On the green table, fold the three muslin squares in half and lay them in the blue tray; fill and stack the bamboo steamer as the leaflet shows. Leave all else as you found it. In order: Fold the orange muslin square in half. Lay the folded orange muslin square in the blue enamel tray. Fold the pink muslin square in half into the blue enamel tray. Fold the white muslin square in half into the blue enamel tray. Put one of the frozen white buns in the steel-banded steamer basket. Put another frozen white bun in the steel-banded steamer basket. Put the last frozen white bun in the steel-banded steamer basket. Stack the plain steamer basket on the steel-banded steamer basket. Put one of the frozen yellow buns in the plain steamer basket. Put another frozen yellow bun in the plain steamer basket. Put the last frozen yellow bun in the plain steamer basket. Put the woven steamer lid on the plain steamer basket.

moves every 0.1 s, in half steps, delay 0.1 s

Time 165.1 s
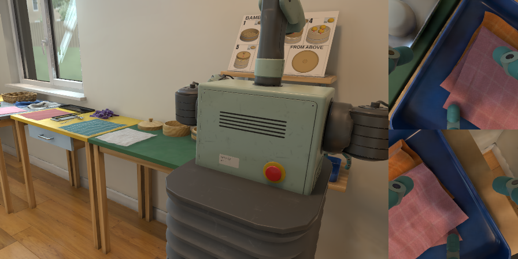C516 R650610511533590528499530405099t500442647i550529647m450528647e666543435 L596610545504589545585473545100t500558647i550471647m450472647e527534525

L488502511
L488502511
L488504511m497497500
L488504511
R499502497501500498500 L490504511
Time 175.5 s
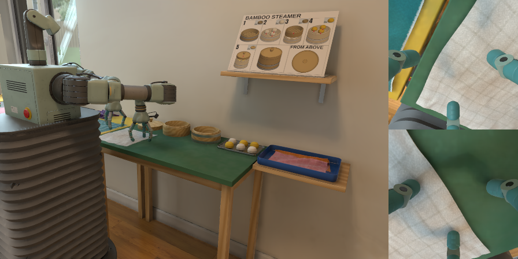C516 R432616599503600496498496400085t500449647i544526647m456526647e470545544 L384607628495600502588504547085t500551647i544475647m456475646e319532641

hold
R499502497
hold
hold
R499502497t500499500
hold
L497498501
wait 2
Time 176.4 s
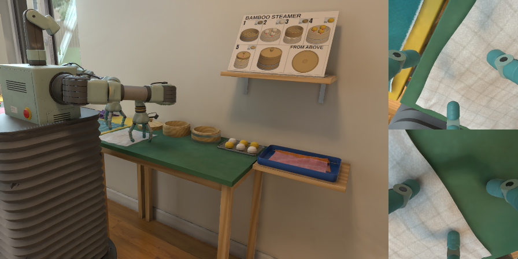C516 R432617598503600496497497400085t500449646i544526647m456526647e470546544 L384607628495600502588504547085t500551647i544475647m456475646e319533641

Rm499500500
hold
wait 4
Rt500517500i485491500m514492500
hold
R499502497m513492500
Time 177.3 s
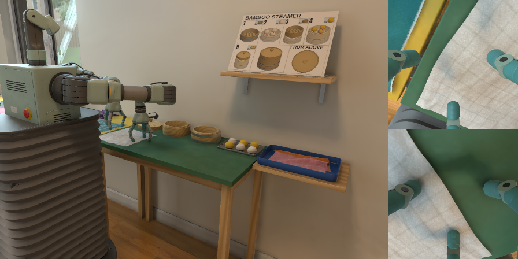C516 R431617599503600497498497400073t500455647i537522647m462523647e470546544 L383607628495600502588504547085t500551647i544475647m456475646e319533641

hold
hold
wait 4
R498502493501500498500
R498502493503500497500
hold
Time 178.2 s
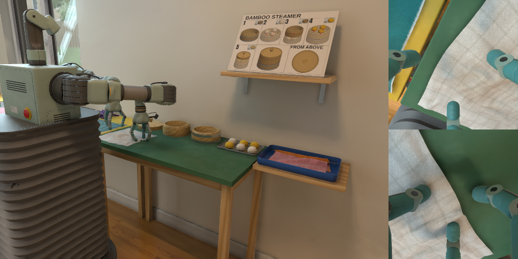C516 R431617599504600497498497400054t500463647i529517647m471517647e470546544 L383607628495600502588504547085t500551647i544475647m456475646e319533641

R499502496503500497500
hold
hold
hold
Rt500507500i499499500m504499501
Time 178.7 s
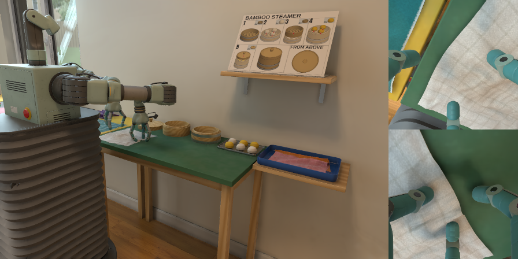C516 R431617599505600499497499400051t500466647i529517647m471516646e470546544 L383607628495600502588504547085t500551647i544475647m456475646e319533641

hold
hold
Rt500502500
hold
Rm503499500
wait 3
R503502499498500499500
hold
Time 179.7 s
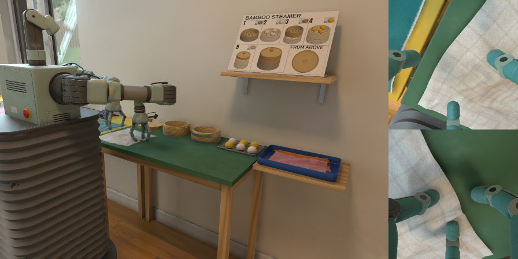C516 R431617598504600499498499400044t500473647i528516647m472515647e470546544 L383607628495600502588504547085t500551647i544475647m456475646e319533641

hold
hold
hold
Rt500508500m511495500
hold
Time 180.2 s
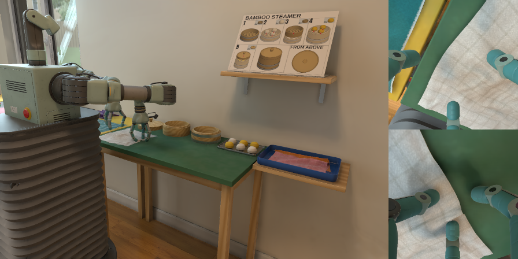C516 R431617599504600498498498400044t500474647i528516647m472515647e470546544 L383607628495600502588504547085t500551647i544475647m456475646e319533641

Rt500506500m511495499
hold
hold
R503504499
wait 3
R503502499496500501500
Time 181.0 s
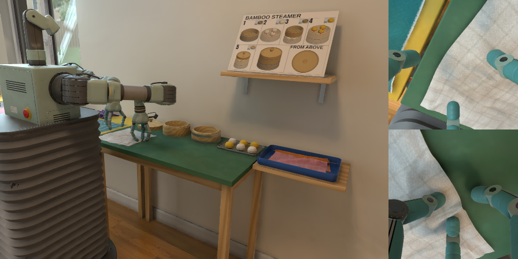C516 R431617598504600498498498400035t500481647i528516647m478512647e470546544 L383607628495600502588504547085t500551647i544475647m456475646e319533641

R503502499495500502500
R504502499495500502500
R503502499
hold
hold
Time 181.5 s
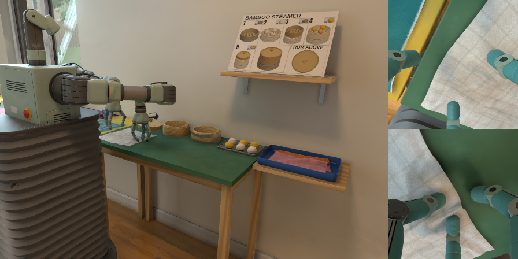C516 R431617599502600495498495400032t500482646i528516647m482511647e469546544 L383607628495600502588504547085t500551647i544475647m456475646e319533641

hold
Rt500514499m509495500
Rm510494499
Rt500512498m511494498
Rm510495497
hold
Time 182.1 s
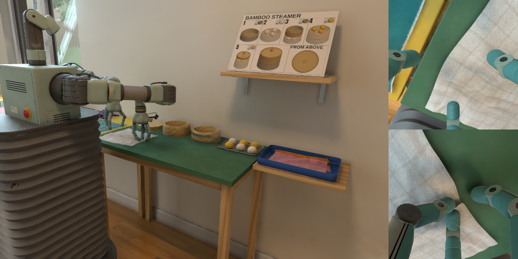C516 R431617599502600495498495400018t500494646i528516647m489506647e469546544 L383607628495600502588504547085t500551647i544475647m456475646e319533641

hold
hold
hold
hold
R501502496505500498500
R501502496512500496500
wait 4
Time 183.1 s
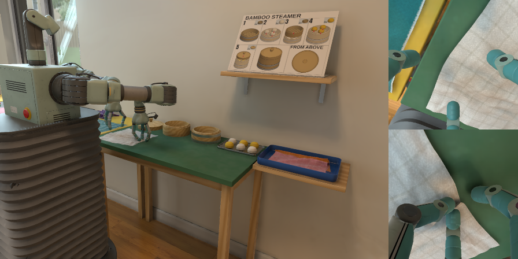C516 R431617598504600500498500400017t500494646i528516647m490506647e470546543 L383607628495600502588504547085t500551647i544475647m456475646e319533641

hold
Rt500489499m500500499
hold
Rt500487500
Rt500483502m500500501
Rt500481502
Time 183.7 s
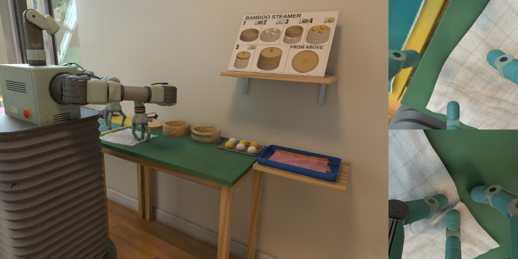C516 R431617598504600500498500400025t500483645i528516647m490506646e470547543 L383607628495600502588504547085t500551647i544475647m456475646e319533641

Rt500485501
hold
hold
hold
hold
R503500499497500503500
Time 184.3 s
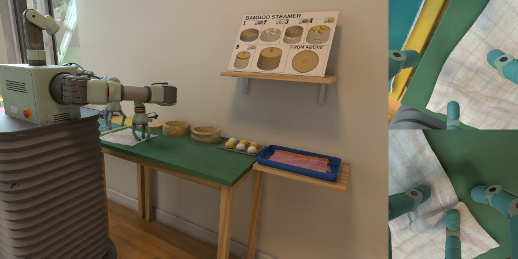C516 R431617598504600500498500400038t500463647i528516647m490506646e470547543 L383607628495600502588504547085t500551647i544475647m456475646e319533641

R503500499492500506500
hold
R502500501494502504500
hold
R501502498
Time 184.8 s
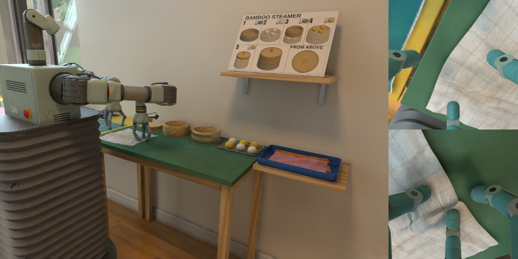C516 R431617599501600497498497400038t500463647i528516647m490506647e470546543 L383607628495600502588504547085t500551647i544475647m456475646e319533641

hold
hold
Rt500514502m506496497
Rt500511503
Rt500513502
Rt500518498
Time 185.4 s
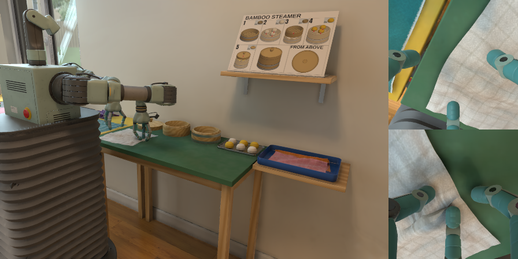C516 R431617600501600498497498400031t500468650i528516647m494503645e470546543 L383607628495600502588504547085t500551647i544475647m456475646e319533641

Rt500521497
Rt500521495m501500500
Rt500517495
hold
hold
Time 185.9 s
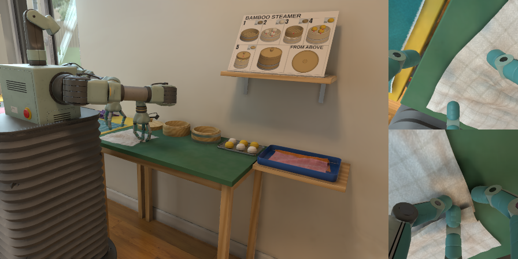C516 R432617599501600497497497400015t500491646i528516647m496503644e470547543 L383607628495600502588504547085t500551647i544475647m456475646e319533641

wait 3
Rt500499500i504503500
Rt500488499i513508500
Rt500487500i514508500
Rt500484501i514508499
Rt500480503i515509499
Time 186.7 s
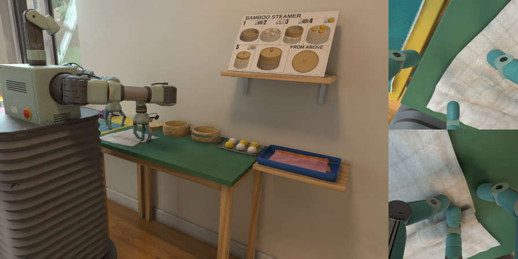C516 R431618598501600496497496400026t500484645i536521647m496503644e470547543 L383607628495600502588504547085t500551647i544475647m456475646e319533641

Rt500478502i513508498
Rt500477502i502502500
Rt500477501i496498501
Ri494496501
hold
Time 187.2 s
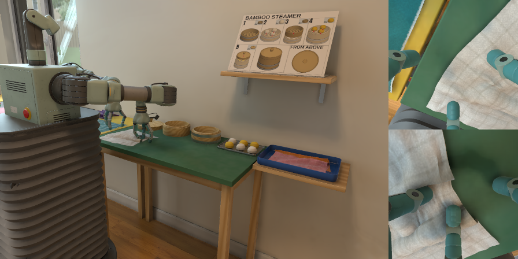C516 R431617598500600496497496400049t500463646i548528646m496502644e470547543 L383607628495600502588504547085t500551647i544475647m456475646e319533641

Ri497498500
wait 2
R500496500
R500490500
R500480500
R498472499
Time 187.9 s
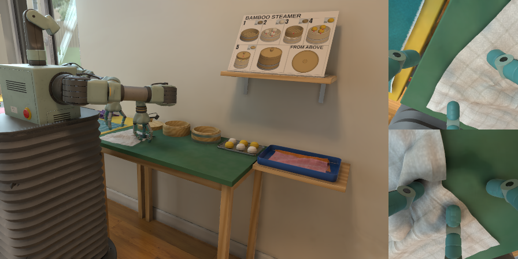C516 R431617598501600497497497400052t500453646i544525647m496502644e470547543 L383607628495600502588504547085t500551647i544475647m456475646e319533641

R499466497
R499466497t500499500
R499470497
R498474499
hold
